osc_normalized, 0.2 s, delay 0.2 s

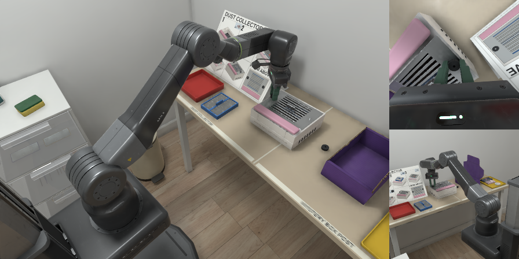R 784 -59 96, 0 0 -100, 67 75 0, 23. Camera 25 -478 765, 43 55 -72, 73 -68 -7

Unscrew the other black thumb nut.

[-0.002, 0.001, 0.001, 0.000, 0.000, -0.207, 0.39]
